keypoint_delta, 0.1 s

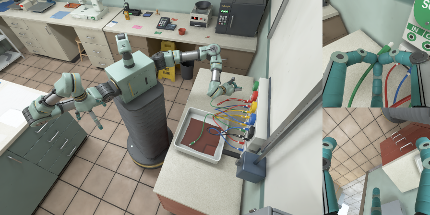R -398 690 494, 0 100 0, 100 0 8, 142, tips 0 -82 147, 71 41 147, -71 41 147. L 460 909 841, 81 36 46, 58 -43 -69, 5, tips 0 13 130, 8 -2 133, -9 -2 132. Base. Camera 1132, -6 79 61, 100 8 0

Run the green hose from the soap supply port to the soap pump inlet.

R500500500 L533515489504496492513489488t500501500i494501496m507501496
